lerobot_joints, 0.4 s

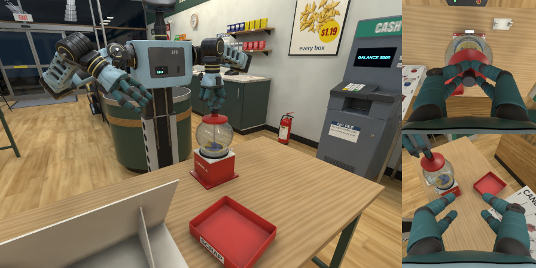R joints 32 63 -14 105 100 -77 54, 514 -261 385, 36 64 -68, 87 -49 0, 46, tips 19 -31 131, 19 31 131, -19 31 131, -19 -31 131. L joints 81 19 -74 90 -98 103 160, 471 28 320, 0 0 -100, -1 100 0, 0, tips 19 9 127, 19 -4 125, -19 -20 131, -19 20 131. Torso joints 774. Base. Camera 1100 -418 519, -78 49 -38, 53 85 -1
{"right_j1.pos": 32.1, "right_j2.pos": 63.5, "right_j3.pos": -13.9, "right_j4.pos": 105.1, "right_j5.pos": 100.2, "right_j6.pos": -76.6, "right_j7.pos": 54.3, "right_grip.pos": 41, "right_thumb_x.pos": 18.6, "right_thumb_y.pos": -31.0, "right_thumb_z.pos": 131.0, "right_index_x.pos": 18.6, "right_index_y.pos": 30.7, "right_index_z.pos": 131.0, "right_middle_x.pos": -18.6, "right_middle_y.pos": 31.1, "right_middle_z.pos": 131.0, "right_ring_x.pos": -18.6, "right_ring_y.pos": -31.1, "right_ring_z.pos": 130.7, "left_j1.pos": 81.3, "left_j2.pos": 18.6, "left_j3.pos": -74.3, "left_j4.pos": 90.0, "left_j5.pos": -98.5, "left_j6.pos": 102.8, "left_j7.pos": 159.9, "left_grip.pos": 0, "left_thumb_x.pos": 18.6, "left_thumb_y.pos": 8.8, "left_thumb_z.pos": 126.8, "left_index_x.pos": 18.6, "left_index_y.pos": -4.0, "left_index_z.pos": 125.1, "left_middle_x.pos": -18.6, "left_middle_y.pos": -19.7, "left_middle_z.pos": 130.7, "left_ring_x.pos": -18.6, "left_ring_y.pos": 19.7, "left_ring_z.pos": 130.9, "t1.pos": 773.5, "forward.pos": 0.0, "left.pos": 0.0, "turn_left.pos": 0.0}

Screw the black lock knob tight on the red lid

{"right_j1.pos": 32.1, "right_j2.pos": 63.5, "right_j3.pos": -13.9, "right_j4.pos": 105.1, "right_j5.pos": 100.2, "right_j6.pos": -76.6, "right_j7.pos": 54.4, "right_grip.pos": 41, "right_thumb_x.pos": 18.6, "right_thumb_y.pos": -31.1, "right_thumb_z.pos": 131.0, "right_index_x.pos": 18.6, "right_index_y.pos": 31.0, "right_index_z.pos": 131.1, "right_middle_x.pos": -18.6, "right_middle_y.pos": 30.9, "right_middle_z.pos": 131.0, "right_ring_x.pos": -18.6, "right_ring_y.pos": -30.8, "right_ring_z.pos": 130.6, "left_j1.pos": 82.3, "left_j2.pos": 20.9, "left_j3.pos": -75.5, "left_j4.pos": 90.7, "left_j5.pos": -97.3, "left_j6.pos": 101.6, "left_j7.pos": 119.8, "left_grip.pos": 0, "left_thumb_x.pos": 18.6, "left_thumb_y.pos": 3.2, "left_thumb_z.pos": 123.9, "left_index_x.pos": 18.6, "left_index_y.pos": 5.4, "left_index_z.pos": 120.1, "left_middle_x.pos": -18.6, "left_middle_y.pos": 7.6, "left_middle_z.pos": 117.2, "left_ring_x.pos": -18.6, "left_ring_y.pos": -7.7, "left_ring_z.pos": 117.3, "t1.pos": 773.5, "forward.pos": -0.1, "left.pos": 0.1, "turn_left.pos": 0.0}
